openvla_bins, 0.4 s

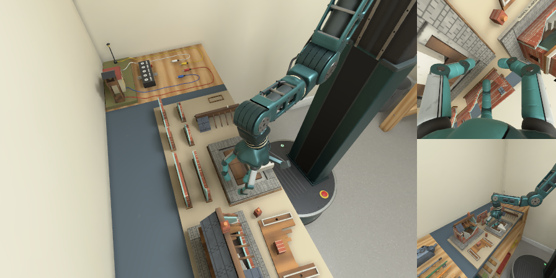R 90 128 682, -26 81 53, -76 16 -63, 50, tips 0 -33 152, 29 17 152, -29 16 152. Base. Camera 705, -4 -60 -80

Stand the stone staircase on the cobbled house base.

128 129 126 152 50 68 85 128 128 128 128 128 128 128 128 128 128 128 128
